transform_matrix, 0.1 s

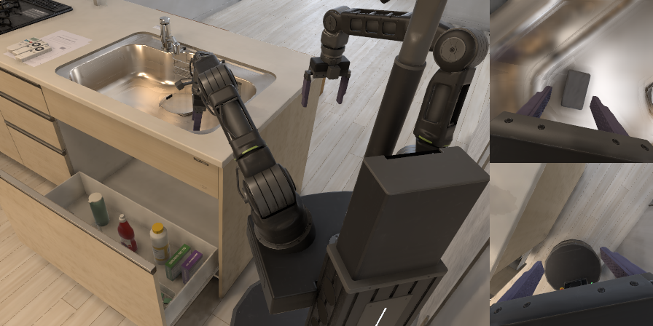R 421 -81 986, 0 0 -100, 0 -100 0, 110. L 658 305 774, 2 15 -99, 100 -9 1, 76. Camera -565 432 1641, 73 -20 -65, -22 -97 4
right matrix: 1.000 0.002 -0.003 0.421 0.002 -1.000 0.001 -0.081 -0.003 -0.001 -1.000 0.986; gripper: 0.110
left matrix: 0.092 0.995 0.023 0.658 0.985 -0.095 0.145 0.305 0.147 0.009 -0.989 0.774; gripper: 0.076

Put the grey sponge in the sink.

right matrix: 1.000 0.002 -0.001 0.421 0.002 -1.000 0.001 -0.081 -0.001 -0.001 -1.000 0.986
left matrix: 0.093 0.996 0.017 0.641 0.985 -0.095 0.144 0.303 0.145 0.004 -0.989 0.819
